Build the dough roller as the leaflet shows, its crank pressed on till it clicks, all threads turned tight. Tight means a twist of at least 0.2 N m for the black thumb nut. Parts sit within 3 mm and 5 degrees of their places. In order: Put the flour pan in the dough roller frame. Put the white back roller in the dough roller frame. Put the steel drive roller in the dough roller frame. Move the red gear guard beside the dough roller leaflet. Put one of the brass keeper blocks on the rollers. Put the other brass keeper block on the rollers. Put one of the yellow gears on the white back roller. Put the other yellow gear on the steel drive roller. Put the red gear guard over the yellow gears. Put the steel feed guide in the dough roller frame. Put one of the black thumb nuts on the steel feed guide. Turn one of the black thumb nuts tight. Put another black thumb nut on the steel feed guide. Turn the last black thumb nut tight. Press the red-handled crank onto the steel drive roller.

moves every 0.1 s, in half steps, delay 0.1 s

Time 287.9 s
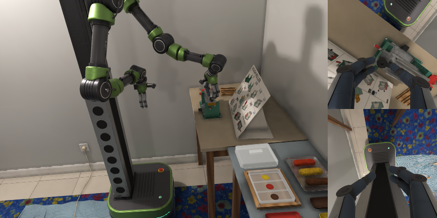C530 R452679574499600496499496400028t500477646i512522647m488522647e416607479 L555680581501600499445501584031t500525645i512476647m488477647e488600604

L494498500502352502500
L494496498500352502500
L494498498500352502500
L494498498500352500500
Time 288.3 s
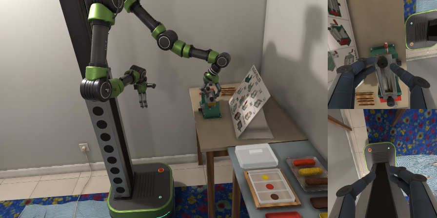C530 R452679574499600496499496400028t500477646i512522647m488522647e416607478 L555680581501600500402501518031t500525645i512476647m488477647e494596608

L496498498500352500500
L494500498498352500500
L496500498498352500500
L496500496498352500500
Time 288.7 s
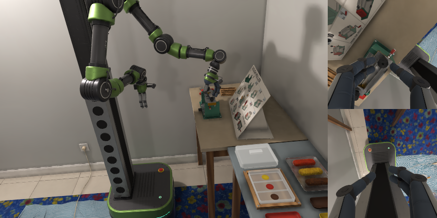C530 R452679574499600496499496400028t500477646i512522647m488522647e416607478 L555680581501600501419501441031t500525645i512476647m488477647e488603615

L496500496498352500500
L496500496498354500500
L496500496498354500500
L498500498498354498500
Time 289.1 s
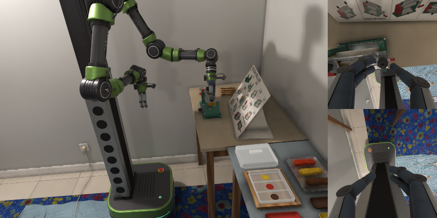C530 R452679574499600496499496400028t500477646i512522647m488522647e416607478 L555680581500600501487501401031t500525645i512476647m488477647e475611621

L498500496498354498500
L498500496498358498500
L500502496498382496500
L500508494498412496500
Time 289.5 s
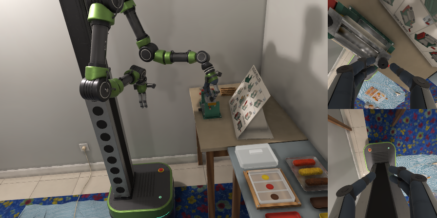C530 R452679574499600496499496400028t500477646i512522647m488522647e416607479 L555680581499600501562501421031t500525645i512476647m488477647e463616623

L498518496498446498500
L498522496
L496520498
L496514496
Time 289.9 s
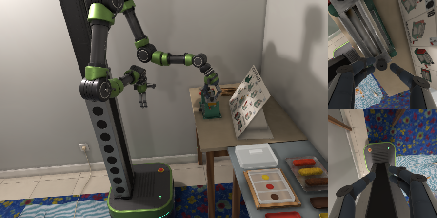C530 R452679574499600496499496400028t500477646i512522647m488522647e416607479 L555683581500600499583500444031t500525645i512476647m488477647e459617623

hold
hold
hold
L498502498502504500500t500498500i500502500m500503500
L498502498502506500500t500495500i500505500m500505500
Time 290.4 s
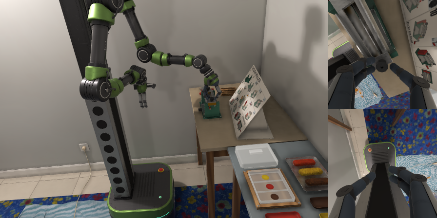C530 R452679574499600496499496400028t500477646i512522647m488522647e416607479 L555684581500600500583500445031t500525645i512476647m488477647e459617623

L498504498502510500500m500505500
L498504498500510500500t500495500i500505500m500505500
L498504496500510500500t500495500i500505500m500505500
L498502496500516500500t500495500i500505500m500501500
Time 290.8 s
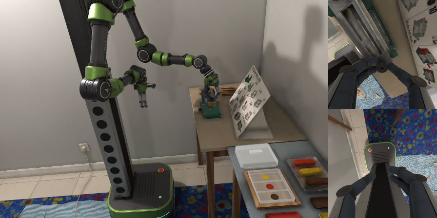C530 R452679574499600496499496400028t500477646i512522647m488522647e416607479 L555684581500600500580500441021t500520645i512482647m488482647e460617623

L496502498500548500500t500501500i500505500
L496504498500586500500t500499500i500501500m500502500
L496504498500618500500t500493497i500503498m500506498
L496502496500634500500t500487495i500507497m500509497
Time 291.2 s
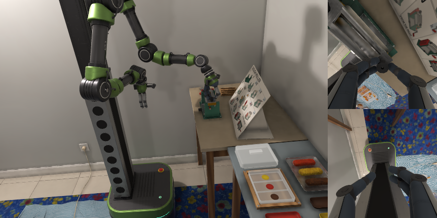C530 R452679574499600496499496400028t500477646i512522647m488522647e416607479 L555684581500600501561501421019t500520646i512485647m488482647e461616623

L496502496498640500500t500484494i500509496m500511496
L494500496498642500500t500484494i500509497
L494500498498642500500m500511496
L494500498500644500500
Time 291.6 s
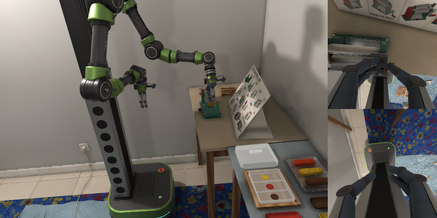C530 R452679574499600496499496400028t500477646i512522647m488522647e416607478 L555685581500600501489501401016t500518645i512486646m488483647e472613622

L494500500500644502500
L492500501500642502500
L492498503500642502500
L492498503502642502500
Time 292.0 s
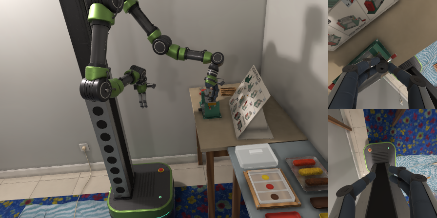C530 R452679574499600496499496400028t500477646i512522647m488522647e416607478 L555685581501600500422501437016t500518645i512486646m488483646e485605617

L492498503502642502500
L492496505502642502500
L492496505502642502500
L492498505502642500500
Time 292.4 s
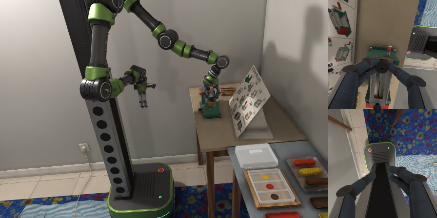C530 R452679574499600496499496400028t500477646i512522647m488522647e416607478 L554685581501600499400501510016t500518645i512486646m488483647e495596609

L496498504504642500500
L498500504504642498500
L498500504504644498500
L500500502502644498500
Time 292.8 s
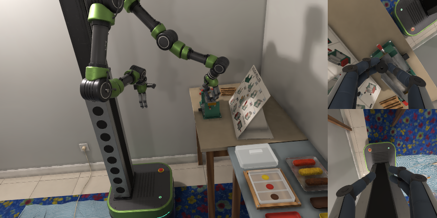C530 R452679574499600496499496400028t500477646i512522647m488522647e416607478 L554685581500600499436501576016t500518645i512486646m488483647e494595604

L500500502502644498500
L502500502502642498500
L502500500502642498500
L502500500502642498500
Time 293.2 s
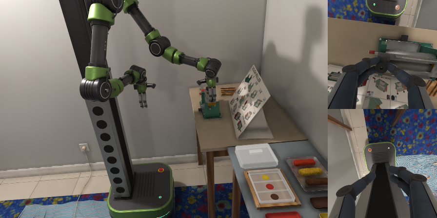C530 R452679574499600496499496400028t500477646i512522647m488522647e416607479 L554685581499600499508501600016t500517645i512485646m488482647e482604605

L502500498502642496500
L500500498502644496500t500487495i500510496m500513495
L500500496502644496500
L500500496502642496500
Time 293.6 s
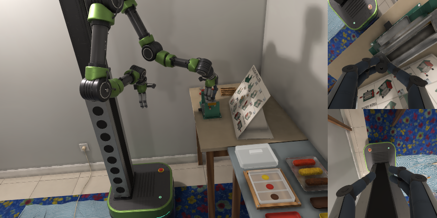C530 R452679574499600496499496400028t500477646i512522647m488522647e416607479 L555685581499600499576501565016t500517645i512485646m488482647e469612612

L500500496500638496500
L498500496500632496500
L500498496500602496500
L500498496500562496500
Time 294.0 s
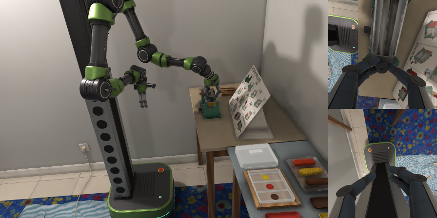C530 R452679574499600496499496400028t500477646i512522647m488522647e416607479 L555685581499600500600501495016t500518645i512486646m488483646e461616620

hold
hold
hold
hold
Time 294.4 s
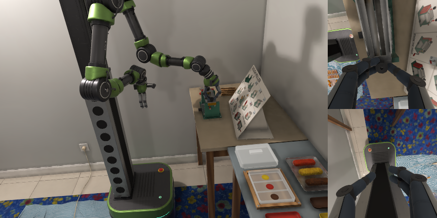C530 R452679574499600496499496400028t500477646i512522647m488522647e416607478 L555685581500600500597500477016t500518645i512486646m488483646e459617622

L498492498t500491497i500506498m500508498
L498484498500498500500t500498500i500502500m500502500
L498474498500486500500t500501500i500499500m500499500
L498470496500468500500t500502499i500498499m500498499
L496476496500432500500t500504499i500497499m500498499
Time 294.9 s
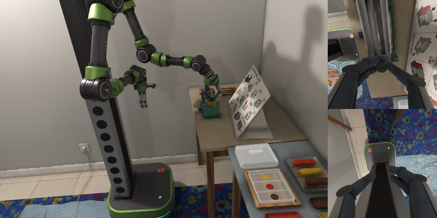C530 R452679574499600496499496400028t500477646i512522647m488522647e416607479 L555683581500600500598500478019t500519646i512484647m488481647e459617622

L494490498500398502500t500505500i500493500m500496500
L496498500500372500500t500504501m500496500
L498500498500360500500t500503501i500495501
L500500498502354498500
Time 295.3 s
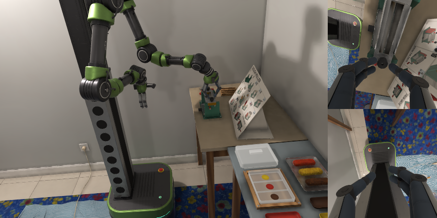C530 R452679574499600496499496400028t500477646i512522647m488522647e416607479 L554680581499600499597501524028t500523645i512479646m488478647e461616619

L500500498502352500500
L498500500502352500500i500499500
L498498500502352500500
L496498500502352500500
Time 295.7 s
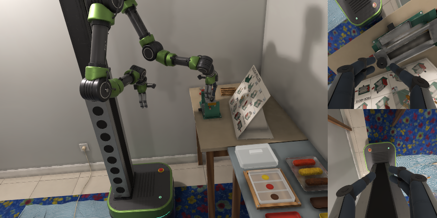C530 R452679574499600496499496400028t500477646i512522647m488522647e416607479 L555680581500600499551501586031t500525646i512477647m488476646e472610611

L496498498502354500500
L496498498502354502500
L496498500500354502500
L494498500500352502500
